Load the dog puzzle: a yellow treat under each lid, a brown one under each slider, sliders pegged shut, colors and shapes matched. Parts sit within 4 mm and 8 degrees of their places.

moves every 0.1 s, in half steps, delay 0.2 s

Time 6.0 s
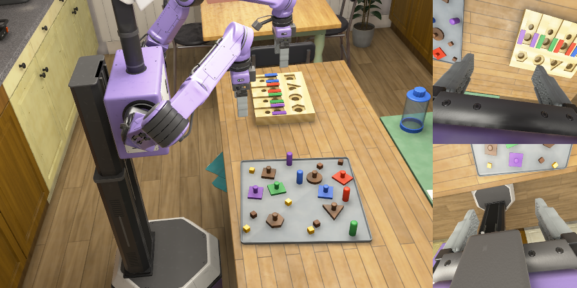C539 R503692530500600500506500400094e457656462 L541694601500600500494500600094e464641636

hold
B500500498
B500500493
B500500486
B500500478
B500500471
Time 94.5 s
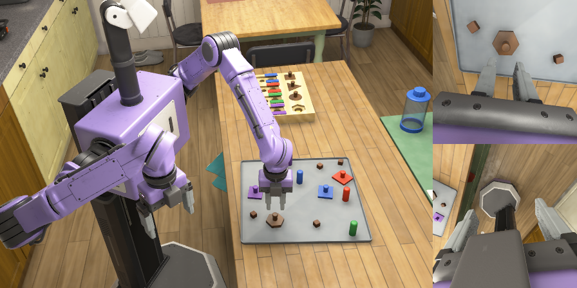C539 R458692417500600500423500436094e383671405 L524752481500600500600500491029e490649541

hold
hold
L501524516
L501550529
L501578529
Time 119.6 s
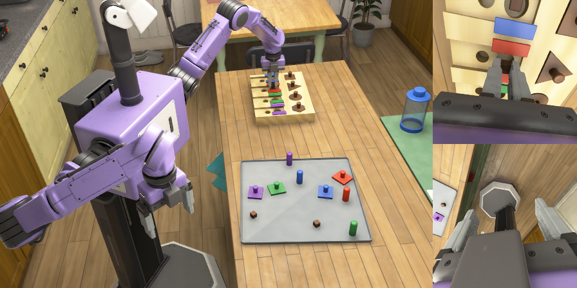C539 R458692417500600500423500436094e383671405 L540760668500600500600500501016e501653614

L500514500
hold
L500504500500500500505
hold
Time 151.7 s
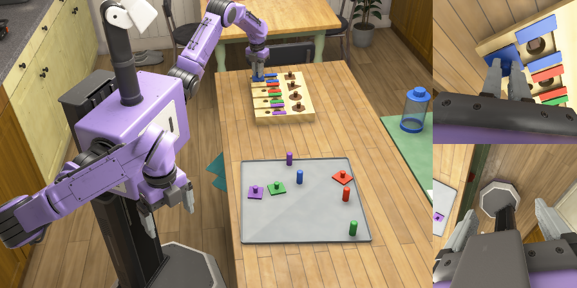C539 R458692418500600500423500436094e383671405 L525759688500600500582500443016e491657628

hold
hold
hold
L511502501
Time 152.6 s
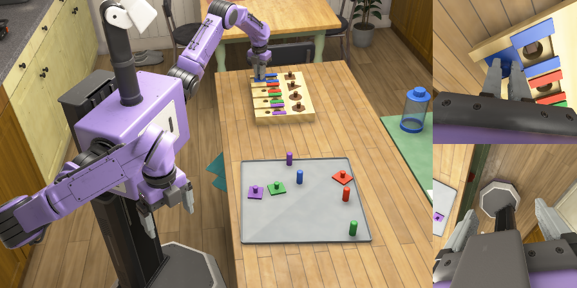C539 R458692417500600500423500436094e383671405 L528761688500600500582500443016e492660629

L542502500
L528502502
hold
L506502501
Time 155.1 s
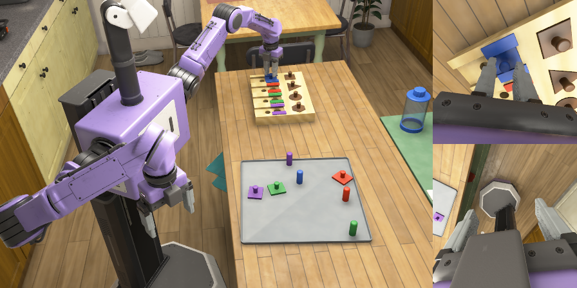C539 R458692418500600500423500436094e383671405 L540757688500600500582500443029e496663629

L536482369e516442421
L537492363e513450422
L537496363e513458422
L537498363
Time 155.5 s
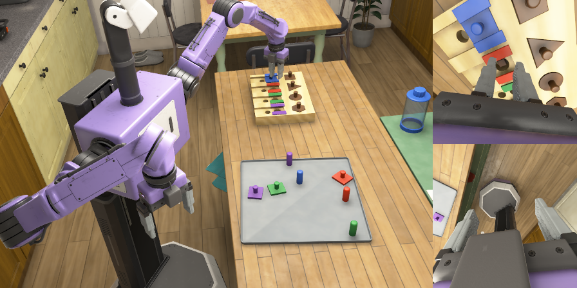C539 R458692417500600500423500436094e383671405 L545752670500600500582500443029e497653618

L537500363
L537500363
L535500362
L537500363e511486421
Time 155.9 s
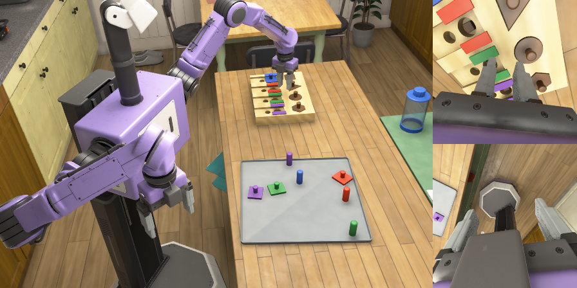C539 R458692418500600500423500436094e383671405 L551751647500600500582500443029e499647605

L537500363
L537500363
L538500361
L538500361
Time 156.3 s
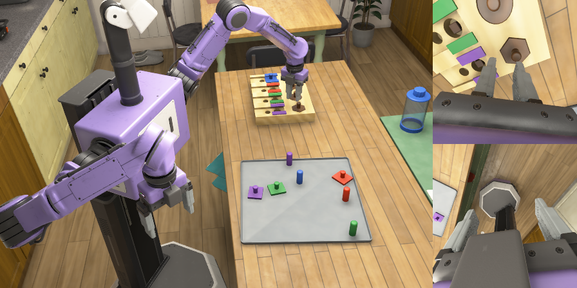C539 R458692418500600500423500436094e383671405 L557751623500600500582500443029e501644592

L537500363e507506426
L537500363e508510424
L537500363
L537500363
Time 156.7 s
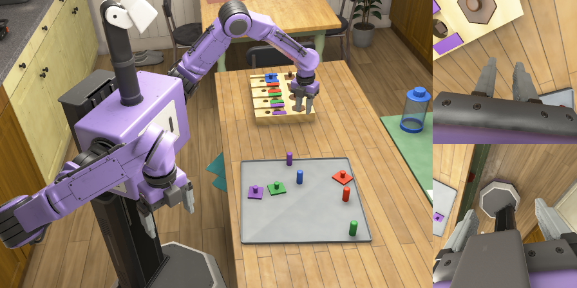C539 R458692418500600500423500436094e383671405 L564751600500600500582500443029e502644579

L537500363
L537500363
L537500363e507530435
L537500363e507536435
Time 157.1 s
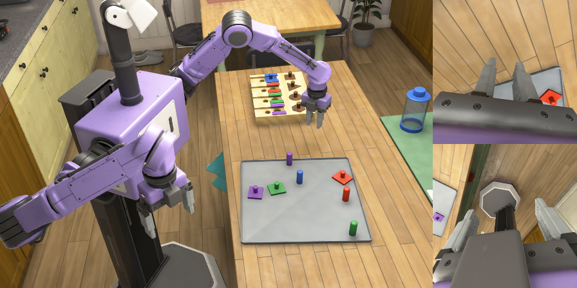C539 R458692417500600500423500436094e383671405 L570751577500600500582500443029e503646567

L537500363
L538500361
L537500363
L535502372
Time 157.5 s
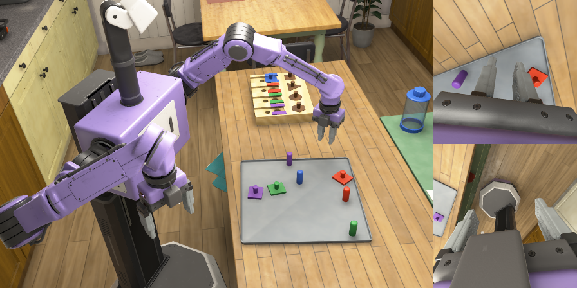C539 R458692417500600500423500436094e383671405 L577751554500600500582500443029e505652556

L530504386
L524506412
L517506437
L510504465
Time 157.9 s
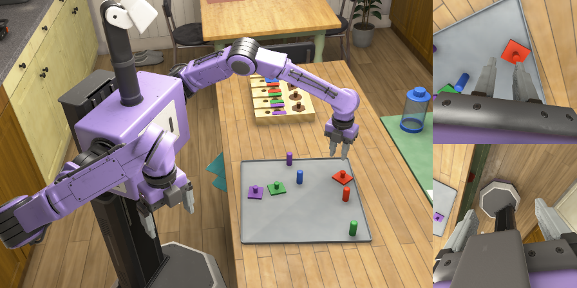C539 R458692417500600500423500436094e383671405 L582752533500600500582500443029e507661549

hold
hold
hold
L507524512
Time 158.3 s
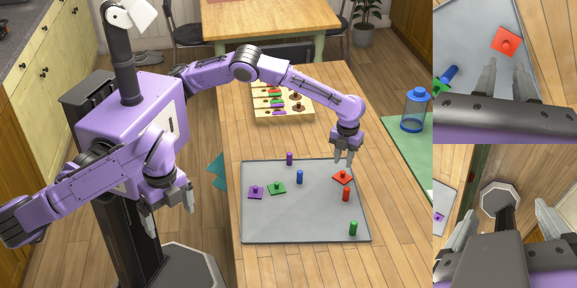C539 R458692417500600500423500436094e383671405 L584752526500600500582500443029e509665546

L514550522500502500500
L513576524e522542500
L509582513
L502570505
L500548500
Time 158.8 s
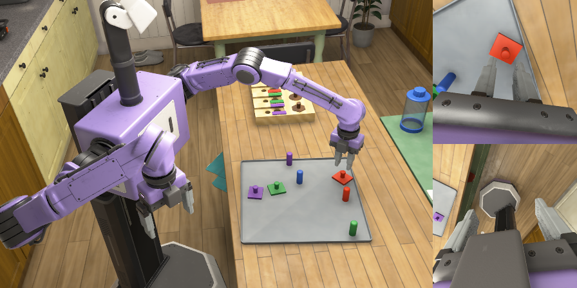C539 R458692417500600500423500436094e383671405 L586759529500600500582500443029e512669547

L500524500
hold
hold
L500500500500500500471
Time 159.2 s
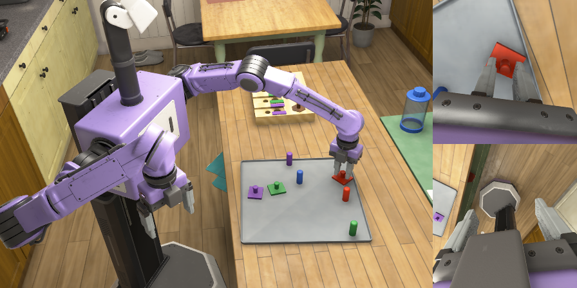C539 R458692417500600500423500436094e383671405 L586769529500600500582500442029e514675546

hold
hold
hold
hold
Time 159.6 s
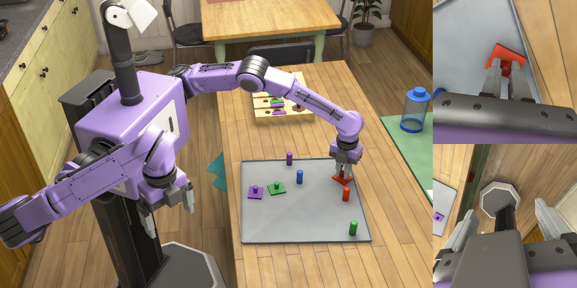C539 R458692417500600500423500436094e383671405 L586769529500600500582500443016e514675546

hold
L499476502500496500500
L497450507500490500500
L491420524500484500500
L481406544500482500500
L468410571500480500500e460414519
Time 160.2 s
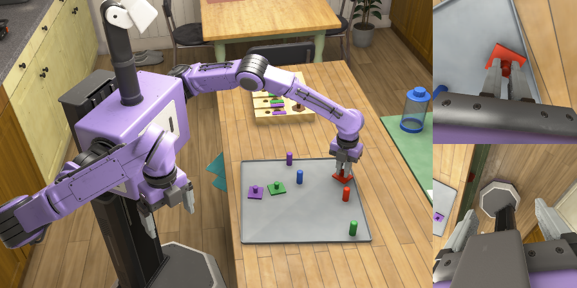C539 R459692417500600500423500436094e383671405 L586766530500600500583500444016e513673546

L457426595500478500500e456416523
L448450613502478501500
L446468623501478503500
L443484628501478503500
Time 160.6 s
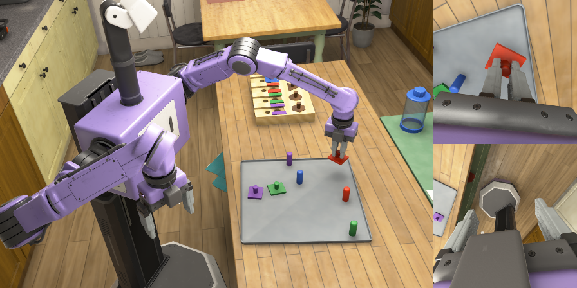C539 R458692417500600500423500436094e383671405 L582751540501600500589499454016e507659549

L442494630499478502500
L442498630500476500500e477458540
L443500628500478500500
L443500628502478501500
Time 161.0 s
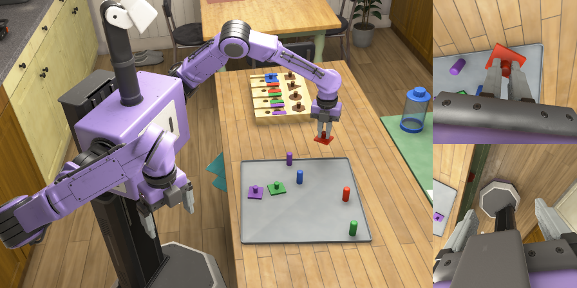C539 R458692417500600500423500436094e383671405 L573747560500600500594500466016e501648557

L443500628502478501500
L443500628502478501500
L443500628502478501500e490482548
L443500628500478500500e492486549
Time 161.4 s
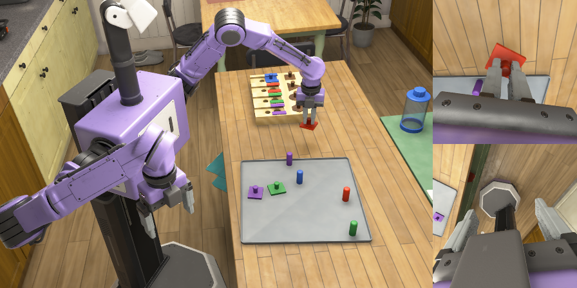C539 R458692417500600500423500436094e383671405 L563747582500600500598499479016e498642564

L443500628500478500500
L443500628500476500500
L443500628502476501500
L443500628502478501500
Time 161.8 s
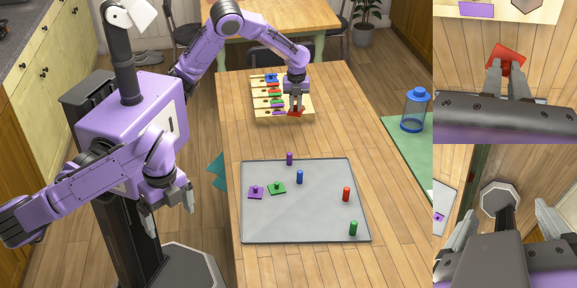C539 R458692417500600500423500436094e383671405 L554747604501600499600499491016e496639573

L443500628502478501500e499502557
L443500628502478501500e500504560
L443500628502478501500e502508561
L446502627502478501500e501512567
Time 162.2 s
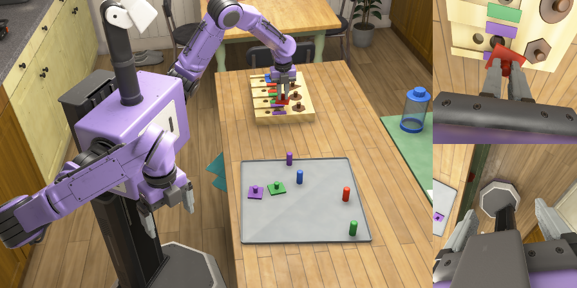C539 R458692418500600500423500436094e383671405 L544747625501600499600499505016e495638584

L446504627500478500500e500516569
L447510625500478500500
L447516619502478501500e509528564
L454526600502480501500e520534552
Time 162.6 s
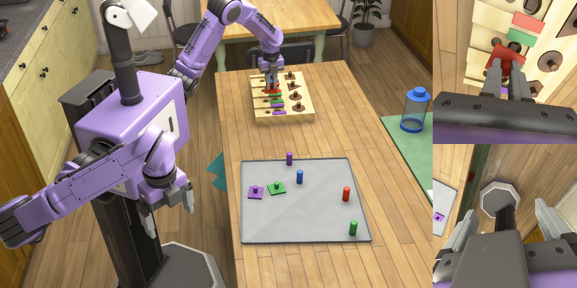C539 R458692417500600500423500436094e383671405 L535748647500600499598500518016e495640595

L466534577502484501500e522536542
L480536546
L491534523
hold
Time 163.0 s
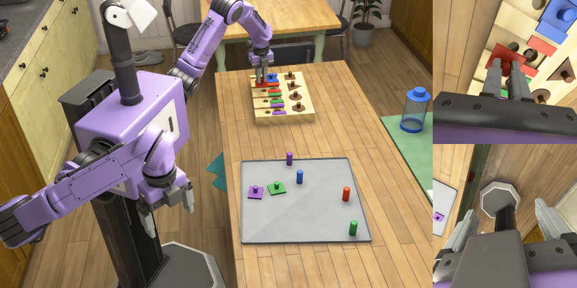C539 R458692418500600500423500436094e383671405 L527751664500600499596500529016e497645605

L500510500
hold
hold
L500500500
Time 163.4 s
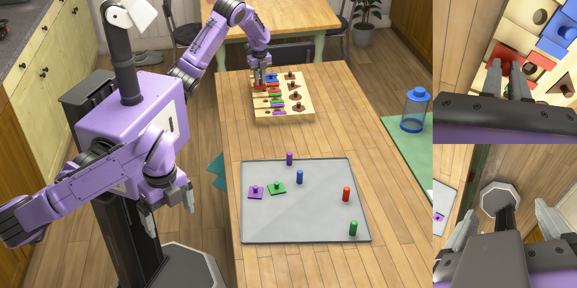C539 R458692418500600500423500436094e383671405 L526756667500600500595500531016e498648608

hold
L500506500
L498514499
L498522499
L500522500
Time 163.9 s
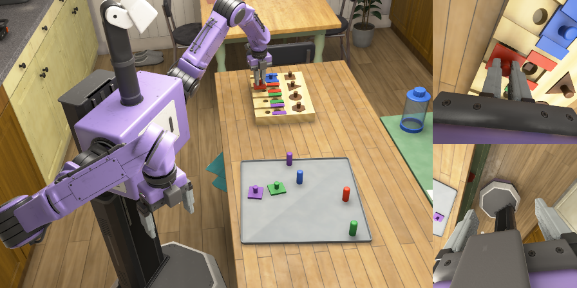C539 R458692418500600500423500436094e383671405 L526756667500600500595500531016e498648608

L500520500
L500518500
L500516500
hold
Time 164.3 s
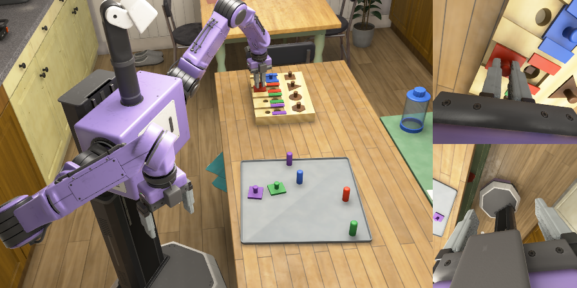C539 R458692418500600500423500436094e383671405 L526760667500600500595500531016e499649610

hold
hold
L512502499
L524502500
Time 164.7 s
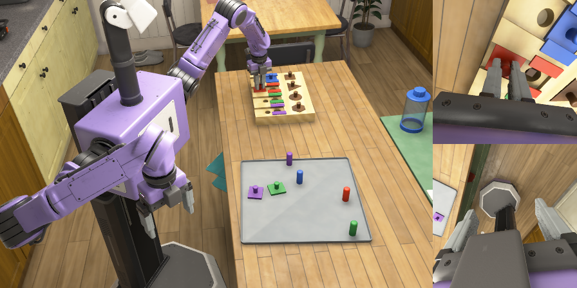C539 R458692417500600500423500436094e383671405 L526761667500600500595500531016e499650611

L544502501
L557502501
L562502501
L557502501
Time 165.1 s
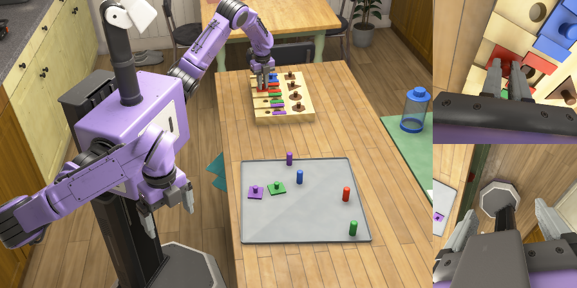C539 R458692417500600500423500436094e383671405 L530761667500600500595500531016e501651611

L544502501
L528502502
hold
L506502501
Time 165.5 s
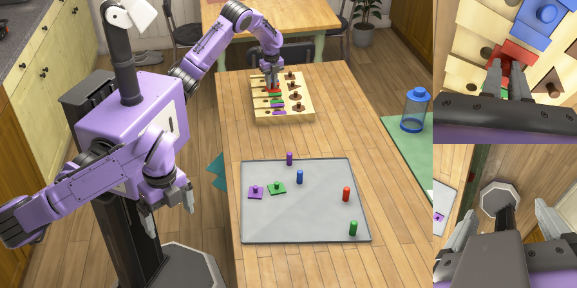C539 R458692417500600500423500436094e383671405 L539761667500600500595500531016e504655611

hold
hold
hold
L500502500500500500513
hold
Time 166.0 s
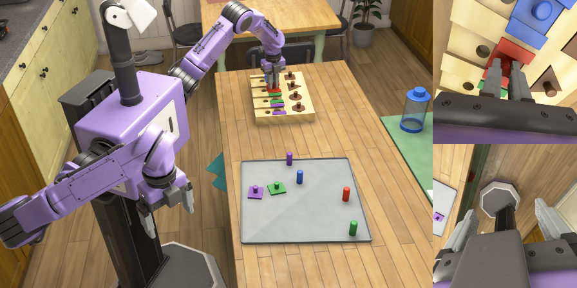C539 R458692417500600500423500436094e383671405 L540761667500600500595500531016e504656611

hold
hold
L500498500
hold
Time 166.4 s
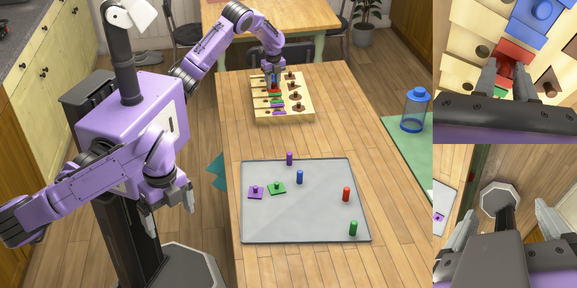C539 R458692418500600500423500436094e383671405 L540762667500600500595500531029e504656611

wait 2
L500476500e500490487
L499454493
L497446461
L493456421
L492472387
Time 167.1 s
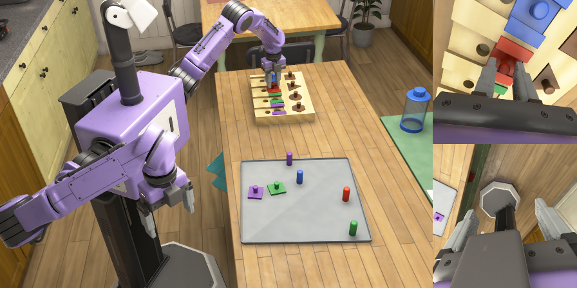C539 R458692418500600500423500436094e383671405 L540759667500600500595500531029e504654610

L492484370500500500500e484452408
L491492362e481458405
L490498360e480464404
L489500362e475468408
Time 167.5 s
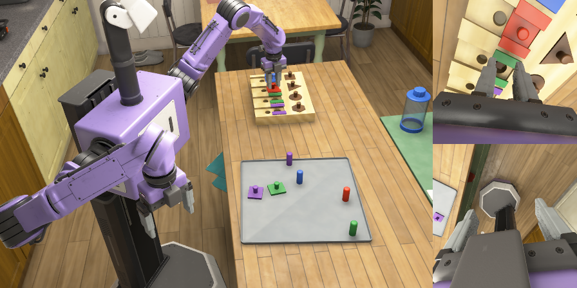C539 R458692417500600500423500436094e383671405 L539753652500600500595500531029e501646598

L489500362e472474411
L489500362e469478412
L490502360
L490502360
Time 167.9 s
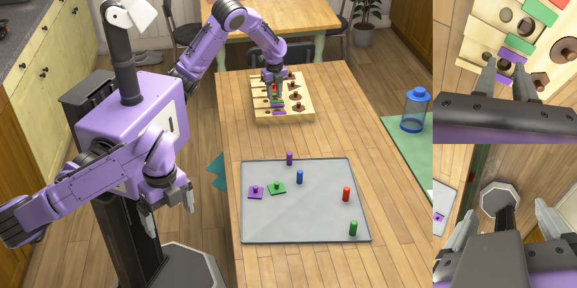C539 R458692417500600500423500436094e383671405 L538752628500600501595499531029e497640582

L490502360
L489500362e455494418
L489500362e453498418
L489500362
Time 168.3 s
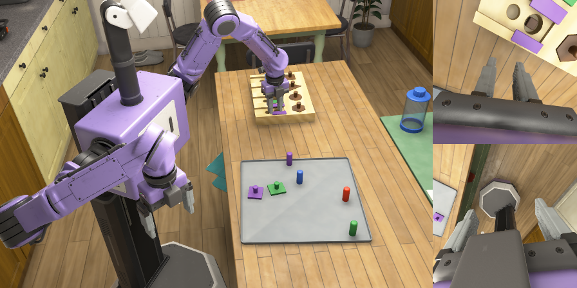C539 R458692417500600500423500436094e383671405 L536752605500600501595499531029e491637567

L490500360
L490502360e451498454
L490502360e458492477
L491500361e467488495
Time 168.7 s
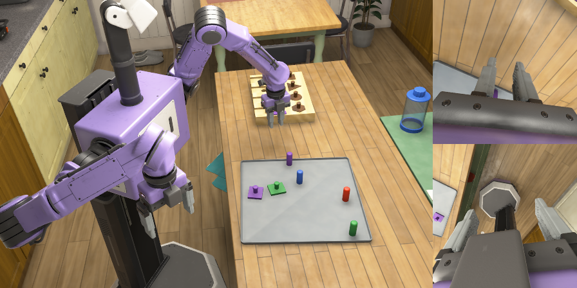C539 R458692417500600500423500436094e383671405 L534752582500600501595499531029e483637553

L492500359e476490504
L492498359e484492506
L492500359e496496505
L493498357e504500502
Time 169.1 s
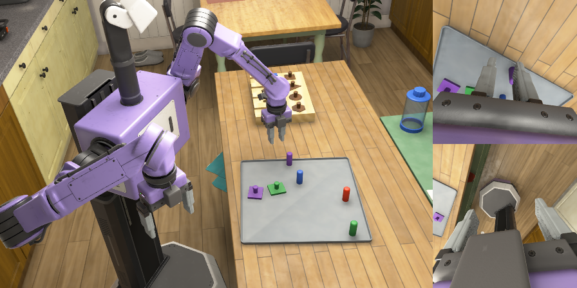C539 R458692417500600500423500436094e383671405 L533752559500600501595500531029e476636550

L492498359e513506500
L491498367e518508495
L493498381e522510495
L494500406e524510496
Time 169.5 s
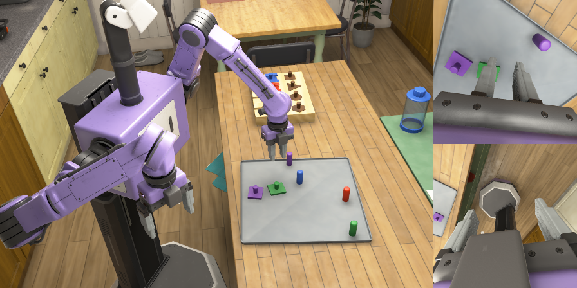C539 R458692417500600500423500436094e383671405 L531753536500600501595500531029e476636549

L497500432e521510501
L498500462e514506502
L500500482e509502504
hold
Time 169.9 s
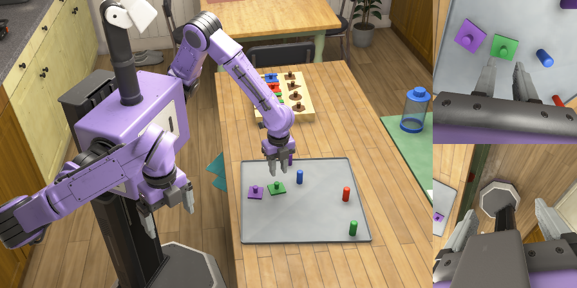C539 R458692417500600500423500436094e383671405 L530753519500600501595500531029e479638548

hold
hold
L498524514e519504511
L493548528e534510512
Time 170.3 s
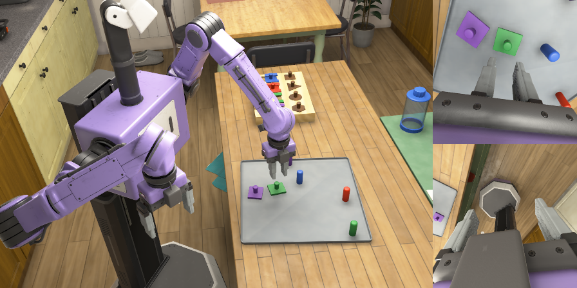C539 R458692417500600500423500436094e383671405 L530753516500600500595500531029e480638549

L493574528
L496582518
L499570506
L500548500
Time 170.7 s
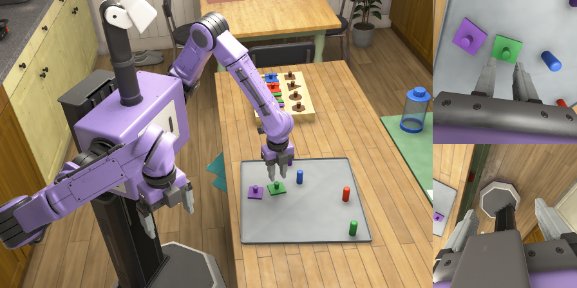C539 R458692417500600500423500436094e383671405 L529759519500600500595500531029e484640550

L501524498
hold
hold
L499502502500500500471
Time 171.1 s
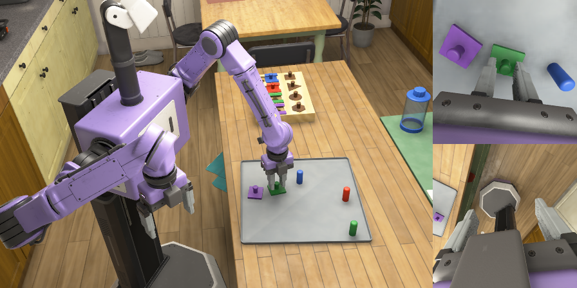C539 R458692417500600500423500436094e383671405 L529769520500600500595500531029e490644547

hold
hold
hold
hold
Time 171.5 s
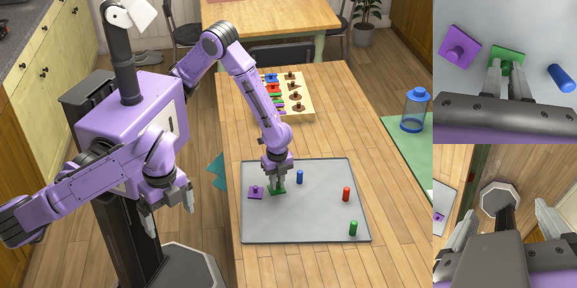C539 R458692417500600500423500436094e383671405 L529769520500600500595500531016e490645547

L500500500
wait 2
L499478502
L500454509
L499428530
L497418556500502500500
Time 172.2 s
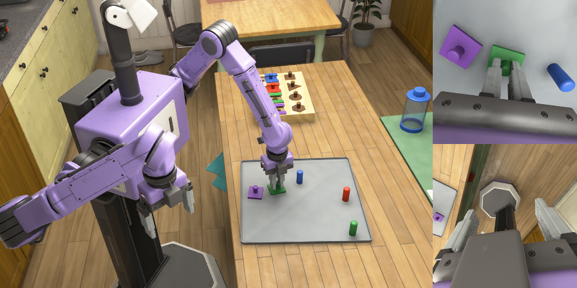C539 R458692417500600500423500436094e383671405 L529767520500600500595500531016e489644547

L498426588500504500500
L498442610
L498462625502506501500
L497478632502506501500
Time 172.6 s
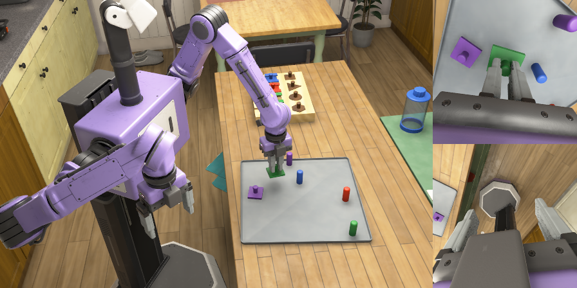C539 R458692417500600500423500436094e383671405 L529755530501600499596500530016e483636556

L495490635502506501500
L495496635502506501500
L495498635502506501500
L496500638502506501500e484494561
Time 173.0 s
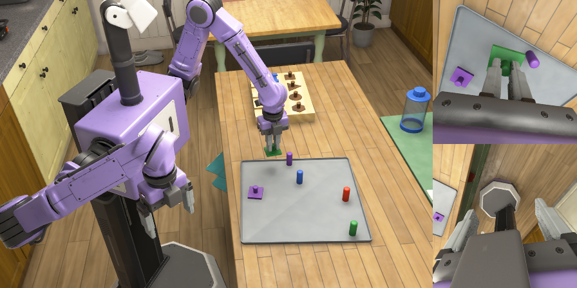C539 R458692417500600500423500436094e383671405 L529751552500600499596500527016e480631571

L496500638502506501500e484494534
L496502638503506499500e486496511
L497500636503506499500e493498505
L496500638503506499500e500500513
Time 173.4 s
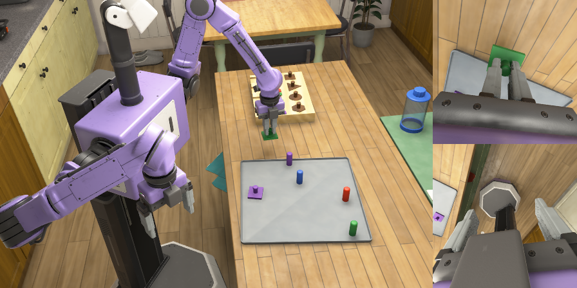C539 R458692418500600500423500436094e383671405 L528751575500600499597501523016e477629582

L496500638e507504523
L497500640503506499500e511506532
L498500639503506499500e514510540
L497500640502506501500e517512544
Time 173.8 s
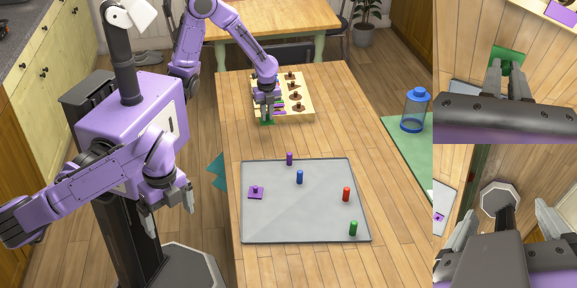C539 R458692417500600500423500436094e383671405 L527751597500600499598500520016e477629586

L496500638502506501500e524516538
L496502638502506501500e534520530
L497502636503506499500e542524523
L499504632503506499500e550528522
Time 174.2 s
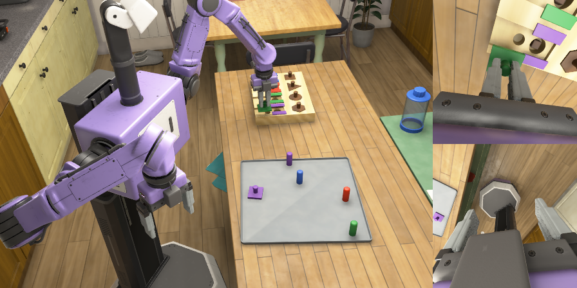C539 R458692417500600500423500436094e383671405 L527751620500600499599500517016e479631593

L497510616e552530521
L498516597503504499500e550532520
L499522562e541528511
L501524531e531522506
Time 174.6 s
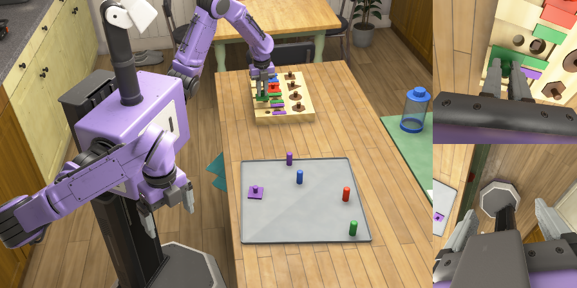C539 R458692418500600500423500436094e383671405 L526752640500600499599500514016e486635598

L499518511
hold
hold
hold
